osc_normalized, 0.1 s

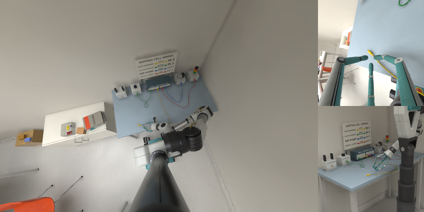R 274 75 62, 38 65 -66, -33 -57 -75, 21, tips 0 -17 199, 15 8 199, -14 8 200. Base. Camera 28 -23 1180, 35 -9 -93, -27 -96 0

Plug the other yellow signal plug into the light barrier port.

[0.027, 0.052, -0.044, 0.000, 0.000, 0.000, 1.00, 0.000, 0.000, 0.000, 0.006, 0.004, 0.005, -0.007, 0.004, 0.005, 0.000, 0.000, 0.000]
